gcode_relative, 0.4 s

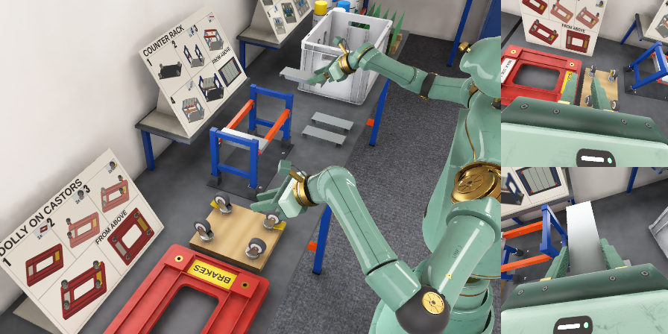R 629 -331 262, 81 -5 -58, -6 -100 0, 58. L 536 376 306, 82 1 -58, 0 -100 -2, 26. Base. Camera 242 1099 1074, 31 -70 -64, -91 -41 1

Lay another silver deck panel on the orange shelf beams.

T1 G91 G1 X42.1 Y93.1 Z46.5 A0.2 B-0.1 C1.4 S47.5
